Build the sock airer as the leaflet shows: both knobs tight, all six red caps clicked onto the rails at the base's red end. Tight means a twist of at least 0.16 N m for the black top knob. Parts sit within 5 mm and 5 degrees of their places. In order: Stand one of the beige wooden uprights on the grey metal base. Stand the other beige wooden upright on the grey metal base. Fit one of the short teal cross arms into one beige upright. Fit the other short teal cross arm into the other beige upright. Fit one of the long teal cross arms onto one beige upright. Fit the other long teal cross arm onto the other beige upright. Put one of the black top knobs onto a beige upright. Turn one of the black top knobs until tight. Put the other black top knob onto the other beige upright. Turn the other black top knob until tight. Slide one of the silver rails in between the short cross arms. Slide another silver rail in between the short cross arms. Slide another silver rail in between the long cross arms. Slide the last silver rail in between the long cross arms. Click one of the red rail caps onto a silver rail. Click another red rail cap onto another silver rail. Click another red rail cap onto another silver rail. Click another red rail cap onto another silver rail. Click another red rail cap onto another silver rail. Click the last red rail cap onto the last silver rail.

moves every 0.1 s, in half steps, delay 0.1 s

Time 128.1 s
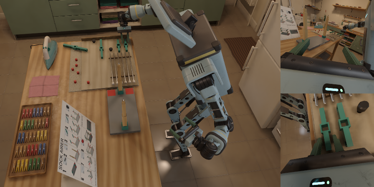C549 R475843682510576436401500485036e538772698 L557800453433500574574500567110e632829473

R502500501500500500464
hold
R500500500
hold
hold
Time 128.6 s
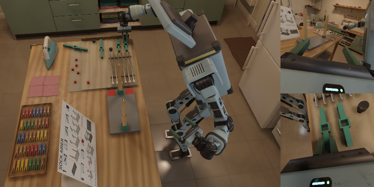C549 R475843682510576436401500485016e538772698 L557800453433500574574500567110e632829473

hold
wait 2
R500476500
R500446496
R501420478500504500500
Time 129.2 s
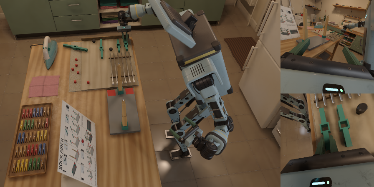C549 R475839682510576436401500485016e539771698 L557800453433500574574500567110e632829473

R501410454500508500500
R504412429500514500500
R504422411498516499500
R505428403498518499500
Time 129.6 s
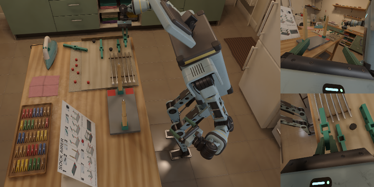C549 R475821671505577436400500493016e548765702 L557800453433500574574500567110e632829473

R504430401498518499500
R504430401498518499500
R502430400498518499500
R502434400497522501500
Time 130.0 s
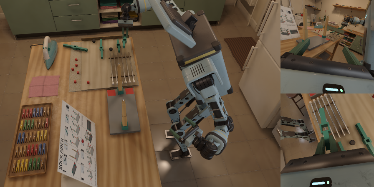C549 R476806650497577436400501506016e553762704 L557800453433500574574500567110e632829473

R503436398499526502500
R504438396500530500500
R503438393498534499500e470488493
R500444394498538499500e459484488
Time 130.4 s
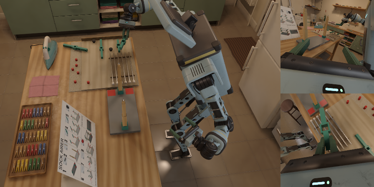C549 R477792627483577438403500526016e551761704 L557800453433500574574500567110e632829473

R500446394498542499500e446482479
R502454395498544499500e434480472
R501456402498546499500e422472459
R500460405498548499500
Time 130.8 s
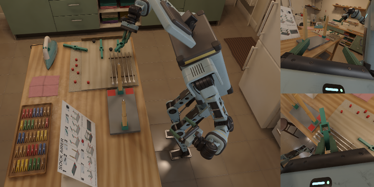C549 R477781605465577446416500554016e540757699 L557800453433500574574500567110e632829473

R501464408500548500500
R501466408500552500500
R501468403498556499500e397434380
R502468400498558499500
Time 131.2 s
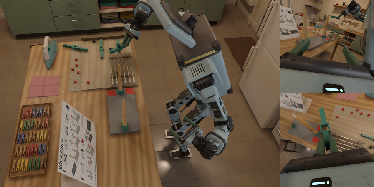C549 R478774585448577463442500581016e519748684 L557800453433500574574500567110e632829473

R504468405500558500500
R506472415500552500500
R503478435499538502500
R503486460500524500500
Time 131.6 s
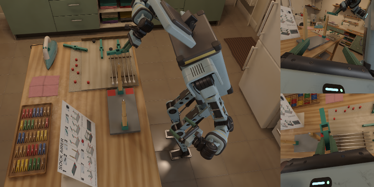C549 R478767565437577486477500597016e502733653 L557800453433500574574500567110e632828473

R501494483500512500500
hold
hold
hold
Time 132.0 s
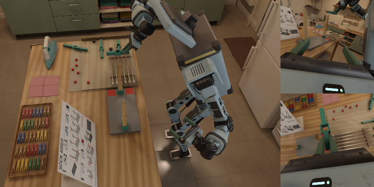C549 R479766562436577491486500599016e500730643 L557800453433500574574500567110e632828473

hold
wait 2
R504500473e498490475
R507502446e495486445
R510508432e492492432
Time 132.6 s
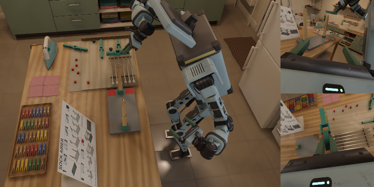C549 R479766560436577490485500599016e500729641 L557800453433500574574500567110e632829473

R508516435499500502500e493498435
R505534460
R502546486
R501552498
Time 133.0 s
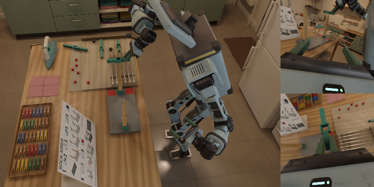C549 R481770547436576491485500599016e498729628 L557800453433500574574500567110e632829473

R500544500
R500526500
hold
hold
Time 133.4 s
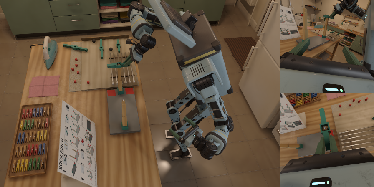C549 R480779547436576490485500599016e497734628 L557800453433500574574500567110e632829473

R500500500
R500504500
R500508500
R500510500
R500510500
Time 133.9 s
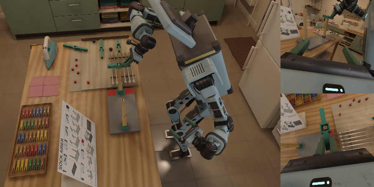C549 R481780547436576490485500599016e496734627 L557800453433500574574500567110e632829473

R500508500
R500508500
hold
hold
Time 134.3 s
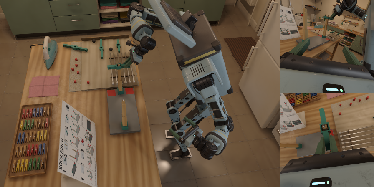C549 R481782547436576490485500599016e496735627 L557800453433500574574500567110e632829473

hold
R500522500
R500546500
R500564500
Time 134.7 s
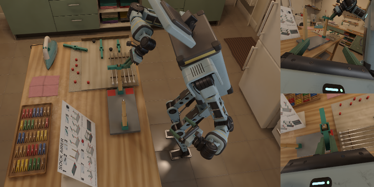C549 R481784547436576490485500599016e496736627 L557800453433500574574500567110e632829473

R500568500e493530492
R500572500
R501570503
R499558502
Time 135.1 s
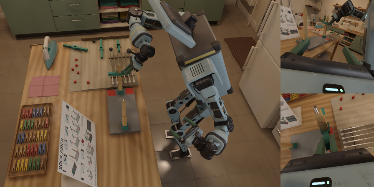C549 R481798547436576490485500599016e494744626 L557800453433500574574500567110e633829472

R500544500
R500524500
hold
hold
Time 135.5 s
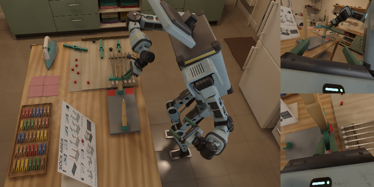C549 R480808547435576490485500599016e493750625 L557800453433500574574500567110e633829472

R500504500501500498519
hold
hold
hold
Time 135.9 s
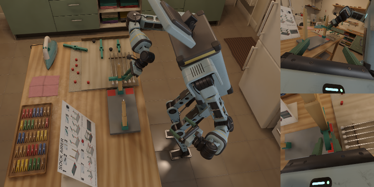C549 R481808547436576490485500599035e493750625 L557800453433500574574500567110e633829472

R510488502
R524468505
R527456528500510500500e506468511
R515456568500528500500e507468532
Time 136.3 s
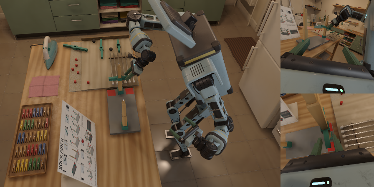C549 R483805548436576490485500599035e493748625 L557800453433500574574500567110e633829472

R497466602500542500500e507478556
R480486621501550498500e511470567
R469500629500556500500e520460571
R469516629500556500500e522470567
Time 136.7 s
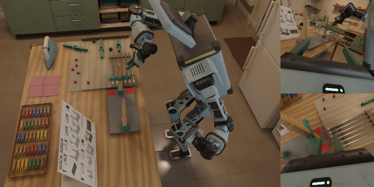C549 R483798567436576508512500599035e495742635 L557800453433500574574500567110e632829473

R471528625501554498500e519494564
R472536623501554498500e516514569
R472544622500552500500e515530567
R473548620500552500500e519534568
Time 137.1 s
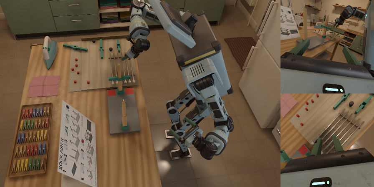C549 R476803594445577532551500586035e499740650 L557800453433500574574500567110e633829473

R475550616500550500500e521536560
R478552615502550501500e521534554
R477550613502550501500
R477552613500550500500
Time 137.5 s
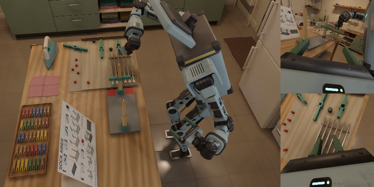C549 R471814619460577551579500561035e504747664 L557800453433500574574500567110e632829473

R478554609500548500500
R479548603500546500500
R483540585500538500500e514516522
R489530563500528500500
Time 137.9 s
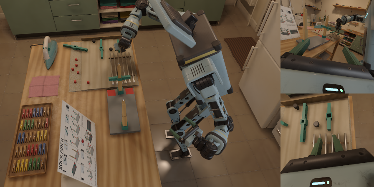C549 R466825643481577562596500529035e509755673 L557800453433500574574500567110e632828473

R492516536500516500500
R497506516500506500500
hold
hold
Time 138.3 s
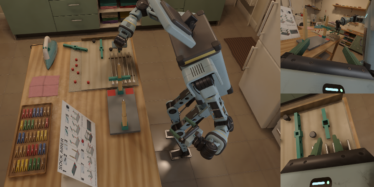C549 R464830652491577563599500515035e510756675 L557800453433500574574500567110e632829473

hold
hold
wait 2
R498518514
R496534529
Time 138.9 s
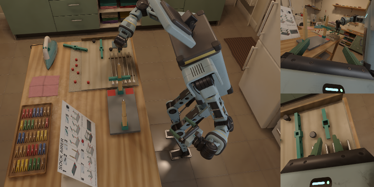C549 R464830652490577563599500515035e510756675 L557800453433500574574500567110e632829473

R495546540500502500500
R492548541
R495542535
R496532527
